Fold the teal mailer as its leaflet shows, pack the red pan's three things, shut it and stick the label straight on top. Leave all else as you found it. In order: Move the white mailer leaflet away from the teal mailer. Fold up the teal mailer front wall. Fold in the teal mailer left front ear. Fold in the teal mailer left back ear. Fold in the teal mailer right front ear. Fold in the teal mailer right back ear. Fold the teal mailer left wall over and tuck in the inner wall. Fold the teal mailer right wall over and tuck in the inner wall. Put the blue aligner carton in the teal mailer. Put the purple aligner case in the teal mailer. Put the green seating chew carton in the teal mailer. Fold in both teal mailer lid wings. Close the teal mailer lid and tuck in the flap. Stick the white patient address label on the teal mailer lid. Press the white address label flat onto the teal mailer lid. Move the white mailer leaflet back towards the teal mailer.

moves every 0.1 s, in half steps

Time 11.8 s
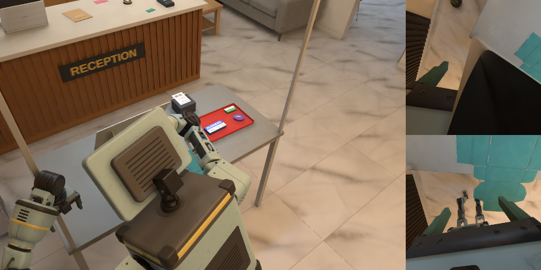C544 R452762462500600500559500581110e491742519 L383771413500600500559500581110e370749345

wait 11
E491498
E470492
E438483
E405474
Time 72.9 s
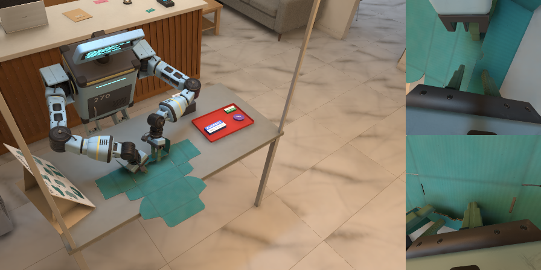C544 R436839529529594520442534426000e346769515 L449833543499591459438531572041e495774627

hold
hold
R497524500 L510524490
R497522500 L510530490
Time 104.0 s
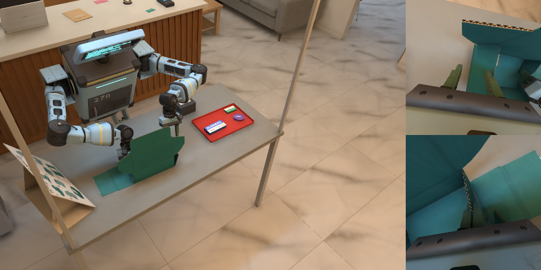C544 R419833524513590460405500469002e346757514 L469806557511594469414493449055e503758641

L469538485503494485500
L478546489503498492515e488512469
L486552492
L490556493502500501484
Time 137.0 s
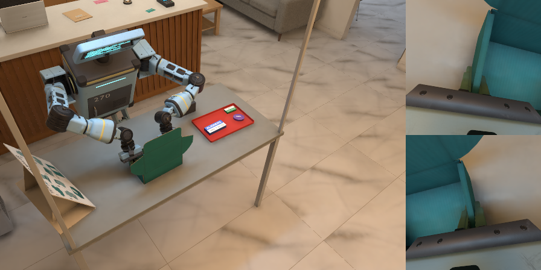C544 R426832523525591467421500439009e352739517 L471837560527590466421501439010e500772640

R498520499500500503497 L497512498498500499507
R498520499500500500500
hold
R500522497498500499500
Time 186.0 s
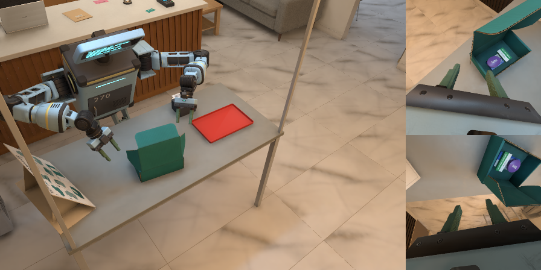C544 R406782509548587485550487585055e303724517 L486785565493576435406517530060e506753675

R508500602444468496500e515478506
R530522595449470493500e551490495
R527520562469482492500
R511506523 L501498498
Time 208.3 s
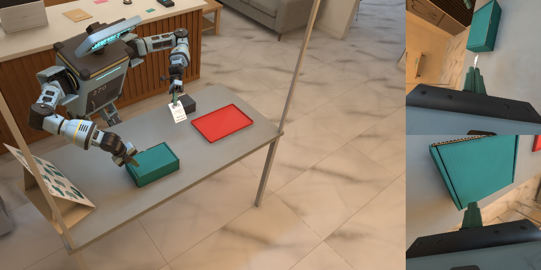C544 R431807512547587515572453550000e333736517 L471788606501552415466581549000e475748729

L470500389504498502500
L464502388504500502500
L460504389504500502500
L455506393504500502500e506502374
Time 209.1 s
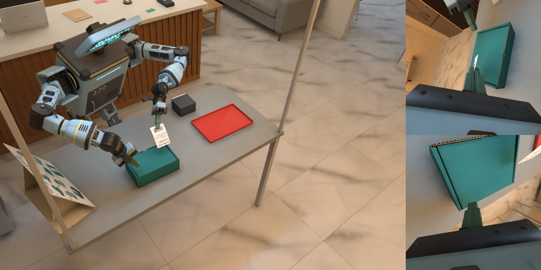C544 R431807512547587515573453550000e333736517 L450790555499557418463576553000e478749675

L451508394504500502500
L450508392504500502500e450498389
L454508401504500502500
L474504440
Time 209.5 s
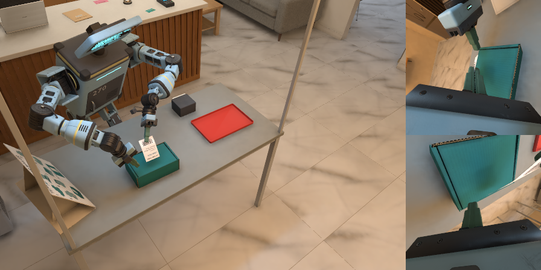C544 R431807512547587515573453550000e333736517 L439791533497559419462574556000e468749652

L494502479
hold
hold
hold
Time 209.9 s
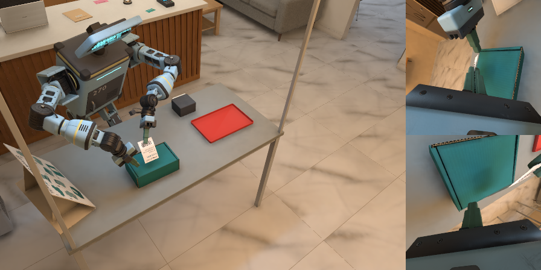C544 R431807512547587515573453550000e333736517 L439791533497559419462574555000e466749649

hold
hold
L504500499
hold
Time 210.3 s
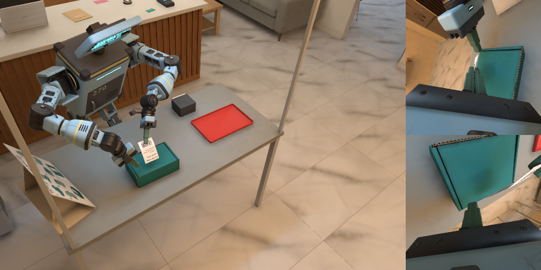C544 R431807512547587515573453550000e333736517 L439791532497559419462574555000e466750649

hold
hold
L503526498499500498500
L506550495
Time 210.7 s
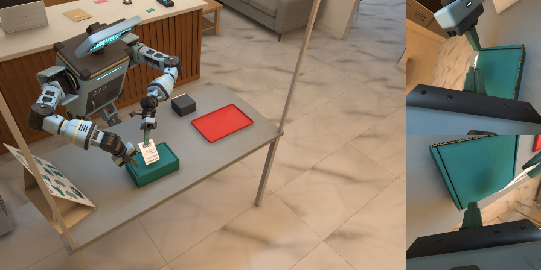C544 R431807512547587515573453550000e333736517 L440795532498559419463575555000e466751649

L504558499498500497500
R504500502 L498548504495498496500
R519506515 L489544516496498498500
R535514529 L487540523496500498500
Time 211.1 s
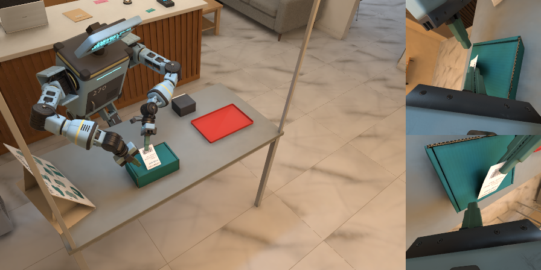C544 R434808514546587515572453550000e334736517 L438806534499557418464577553000e467760650

R545520536 L487540523496500498500
R547520535 L489542519495500496500
R543520533500502500500 L491542515492500493500
R538520529 L493538510490500493500
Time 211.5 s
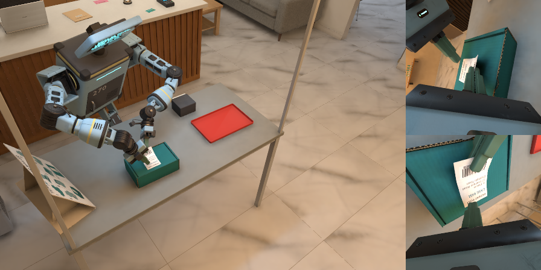C544 R443812522546587515573453550000e344737519 L436815538501553415467580549000e467770653

R526528520 L495522506
R516532511 L498508501
R505528504
R501520502 L500500500500500500510
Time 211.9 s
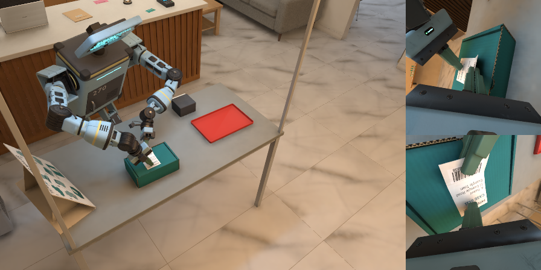C544 R446818524547587515573453549000e349740520 L436817538502551414468582548000e467775655

R500510500 L498496501
R500510500 L498494501500500500520
L500490503
L499490506
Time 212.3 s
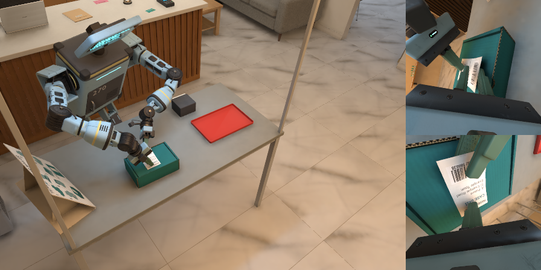C544 R446818524547587515573452549000e349740520 L435815539502551414468582548021e467774655

L489492519e507494509
L477490533500500500504e511498517
L473484541e511502521
R500506500 L470476543497500500500e513500523
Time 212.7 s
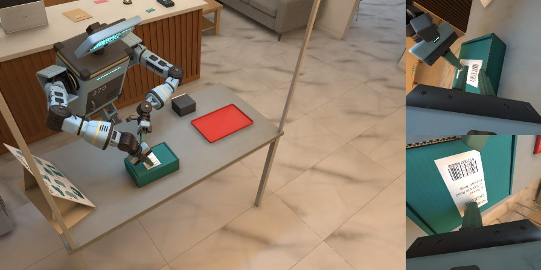C544 R446818524547587515573453549000e349740520 L430812546502550414468582547025e469774658

R498492504 L470462546496500498500e513492523
R493480510 L473452551498500497500
R479482531e479482496 L499462574510500497500
R465500550e478486494 L527484600524500499503
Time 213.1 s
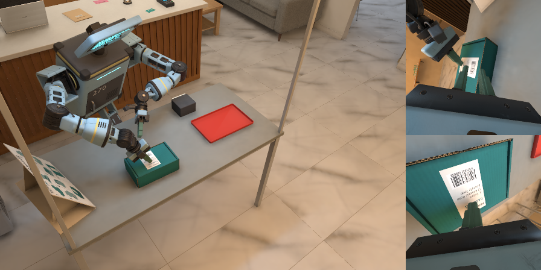C544 R443816529546587515573453549000e347738520 L428803560503554416469581550027e474769665

R475516540e486498495 L544492613531500501500
R491524517e496516495 L546496616532502503500
R498518504 L548494615534502502500
R499504498 L547494613533500500504
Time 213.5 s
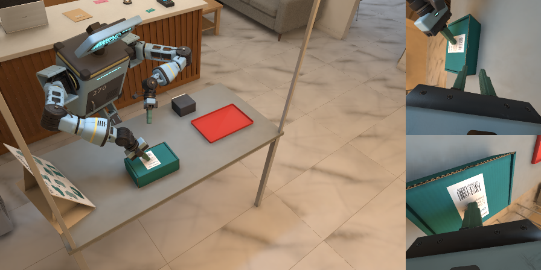C544 R441818533547587514573453549000e345738519 L438802585502572430469567568032e480755684

R497490502 L546494616534500502500
R492478509 L546494616534500502500
R481482527 L546490616534500502500e492456595
R470500543e479496496 L545492617534500502503e486462594
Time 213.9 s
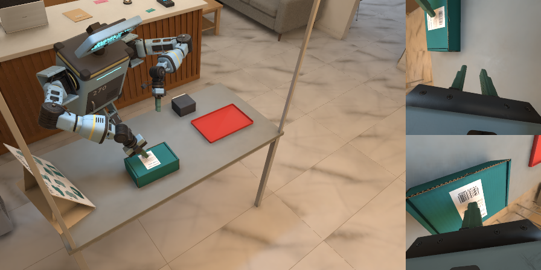C544 R438816537546587514573453550000e343736519 L448800610502586449469549581035e481745705

R477516533e488510494 L544492615532500503500
R491524515 L545490614532500503500
R498518504 L546490616534500502500
R500500500 L548488617533500500504
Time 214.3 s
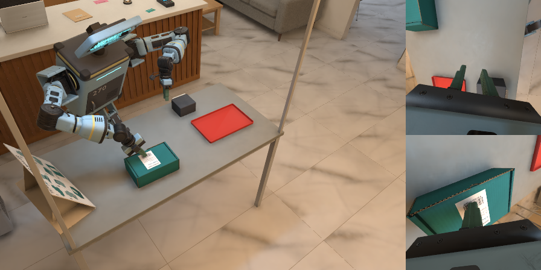C544 R436819540547587514573453549000e341737518 L458798635501596471468528590039e476742724

R493472498e500500500 L548490617534500502500e468500573
R482440493500500500510e468476497 L548488617534500502500e466500564
R454424477499498498507 L546486616532500503500
R425430459499496498508 L543488608530500502500
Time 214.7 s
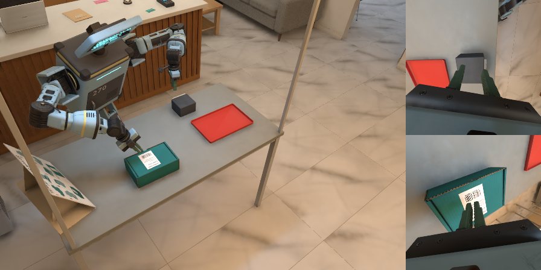C544 R429806536547587514572453551004e333733517 L468795661500600494468506594039e469743740

R412432449500494500500 L527492568520500500500
R410432448500494500506 L511498524
R411430450499494498500 L504500502503500500500
R411432450499494498505
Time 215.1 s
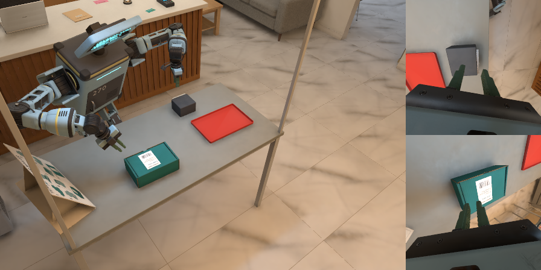C544 R409791525548587515570452554020e309735517 L470794666500600500468500595039e466745744

R410432448499494498500
R410434448499494498505
R408438447499494498500
R406446444500494500505
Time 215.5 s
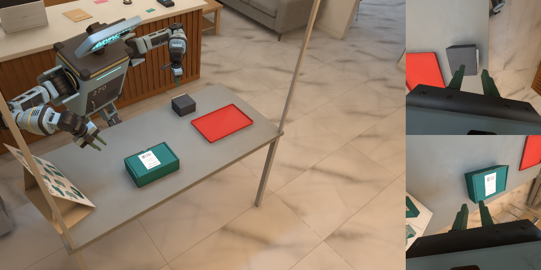C544 R390777514548586516566452557030e290741521 L470794666500600500468500595039e467745744

R402454442500494500500
R398460440499494498506
R396464441499492498500
R395466439497492500506
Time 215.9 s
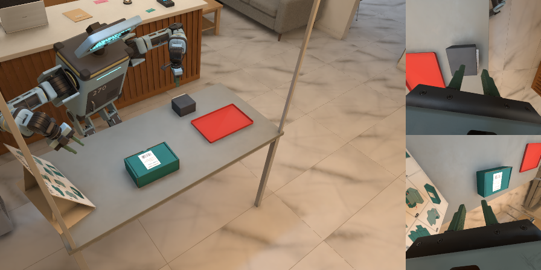C544 R368769502549585518562451561042e278748526 L470794666500600500468500595039e467745744

R397466438497494500500
R395468439499494498505
R395470439499494498500
R395474439500494500503
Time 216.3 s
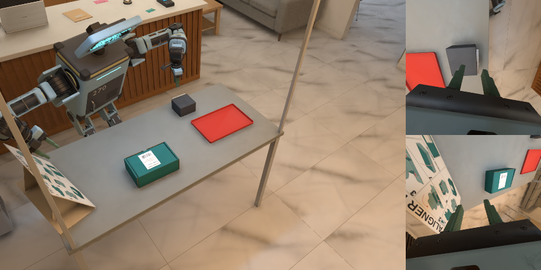C544 R345762489550585519559451564050e273752529 L470794666500600500468500595039e467745744

R400492443500496500500
R403514446498496501500
R402540449498498501500
R410556456
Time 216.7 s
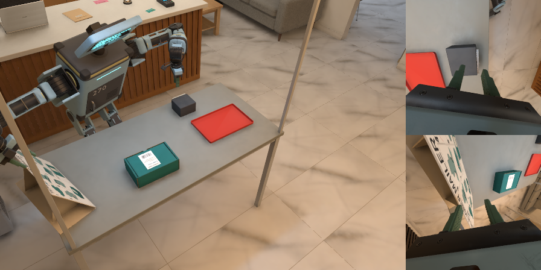C544 R324766477550584520557451566050e271753530 L470794666500600500468500595039e467745744

R444540473
R480516490
hold
hold
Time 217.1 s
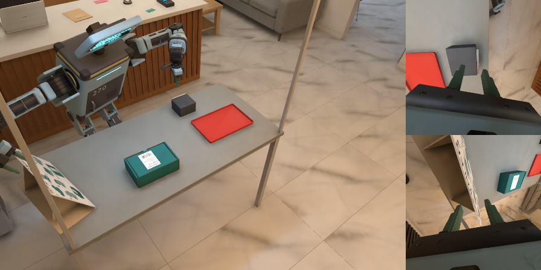C544 R320770475550585520557451566050e270755531 L470794666500600500468500595039e467745744

hold
hold
R500500497
R500500497 L498500501
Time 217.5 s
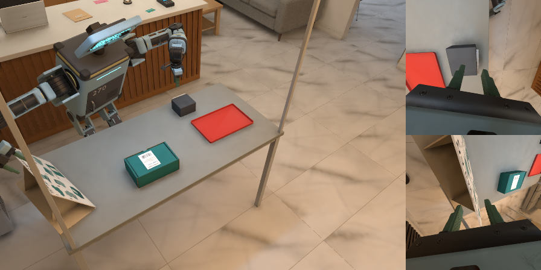C544 R320770475549585520557451566050e270755531 L470794666500600500468500595039e467745744

R499500498
hold
hold
hold
R510524510500500500490
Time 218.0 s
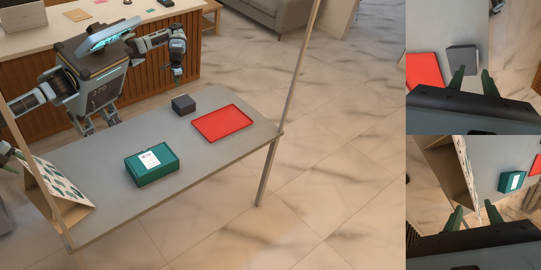C544 R320770475549585520557451566050e270754531 L470794666500600500468500595039e466745744

R519548521500500500480
R521556527
R520550525
R511532514
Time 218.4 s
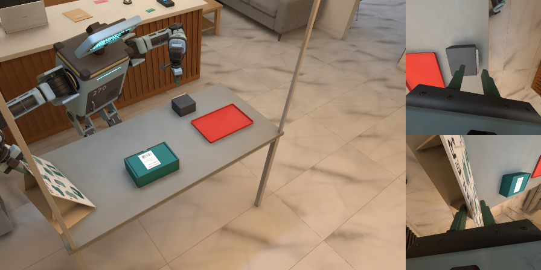C544 R324782480549585520557451566030e265759535 L470794666500600500468500595039e466745744

R504512505
hold
R500500500500500500470
hold
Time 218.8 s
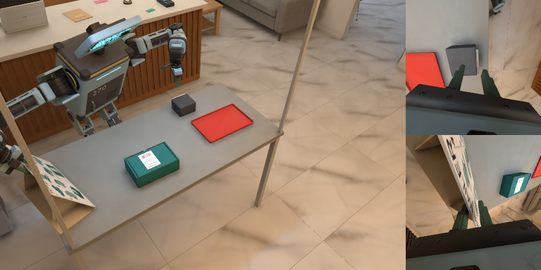C544 R324782480549585520557451566016e265759536 L470794666500600500468500595039e466745744

hold
hold
hold
hold
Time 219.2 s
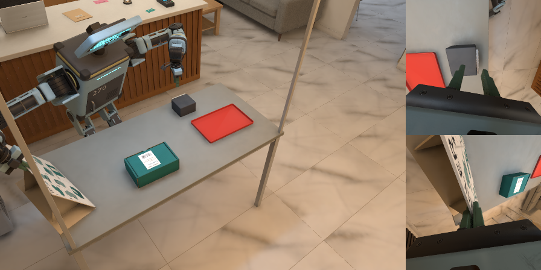C544 R324782480550584520557451566002e265759536 L470794666500600500468500595039e466745744

R500486500
R500472500
R501468504500496500500
R495472509502492499500 L500500500
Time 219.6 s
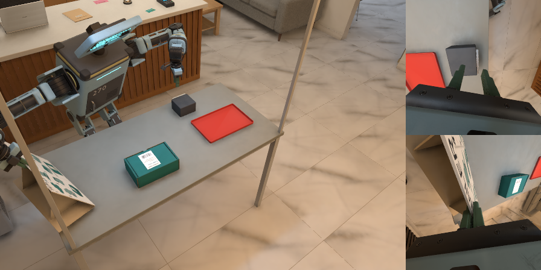C544 R324777481548585521556452567002e266758535 L470794666500600500468500595039e466745744

R492482519500484497500
R489492529500476497500
R488498534502472499500
R491498535500472500500
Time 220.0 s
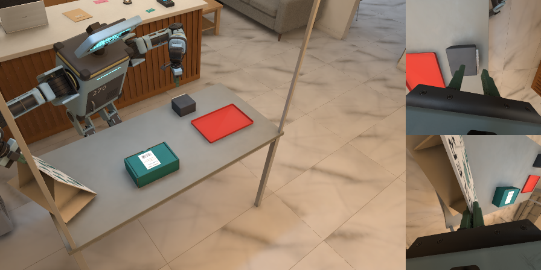C544 R322776487544585529543451576002e265758535 L470794666500600500468500595039e467745744

R497498535500472500500
R500498536502472499500
R501500537502472499500
R505500539500472500500
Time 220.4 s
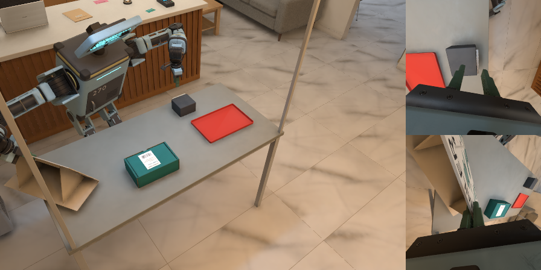C544 R322776495537585538526451584002e265758536 L470794666500600500468500595039e467745744

R509498541500472500500
R515496542502472499500
R519498544502472499500
R521498544500472500500e499490498
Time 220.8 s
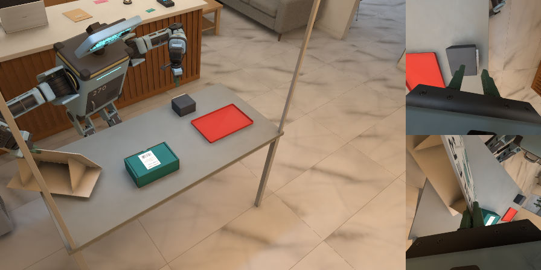C544 R325776504528585545507452587002e264758536 L470794666500600500468500595039e467745744

R525498546500472500500e500488497
R525498546503474500500
R515498529503484500500
R505498509
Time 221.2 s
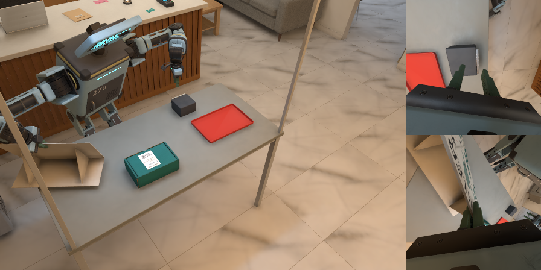C544 R329776512521585549494451587002e265756535 L470794666500600500468500595039e467745744

R500498500
hold
R504498505500498500500
R520498525500488500500
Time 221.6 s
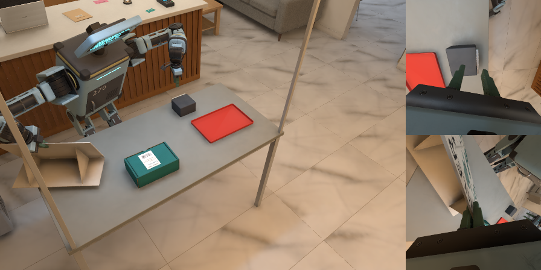C544 R330776513520585549492452587002e265756535 L470794666500600500468500595039e467745744

R535498546503476500500
R544498554503472500500
R547498555500474500500
R549496553500476500500
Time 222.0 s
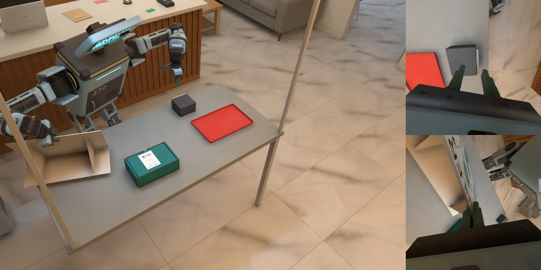C544 R339776524510585552475451584002e269754532 L470794666500600500468500595039e467745744

R550496552502478499500
R552498551501480502500
R552498548501482502500
R554498547500484500500
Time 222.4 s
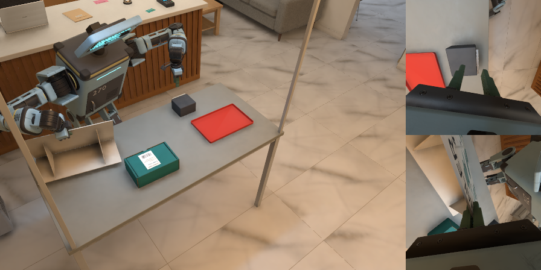C544 R351776535502585553463451579002e277751526 L470794666500600500468500595039e467745744

R555498546502484499500
R557498544502486499500
R559498543500488500500e559478475
R560498542500488500500e561472478 Le499496498
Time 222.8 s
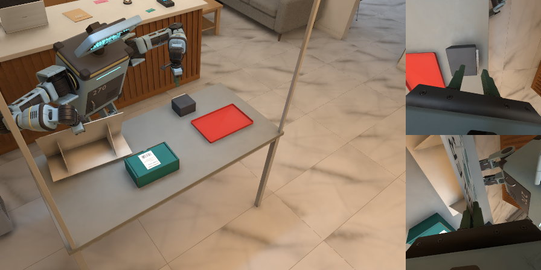C544 R363776545497585553455451575002e288747521 L470794666500600500468500595039e467744744

R559498540501490502500e564476481
R561500539501490502500e568478483
R562498538500492500500
R564496537500494500500
